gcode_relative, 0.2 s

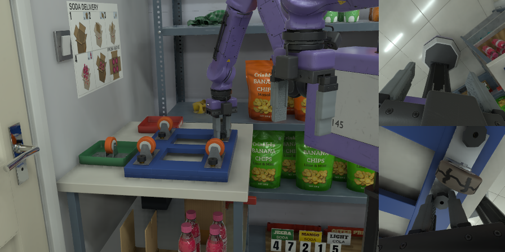R 152 -512 58, 0 0 -100, -100 10 0, 25. L 356 47 265, 0 0 -100, 0 -100 0, 94. Base. Camera 822 514 447, -45 -85 -28, -88 48 -3

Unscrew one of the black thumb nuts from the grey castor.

T1 G91 G1 X-0.3 Y0.2 Z0.1 A0.0 B0.2 C0.1 S0.0
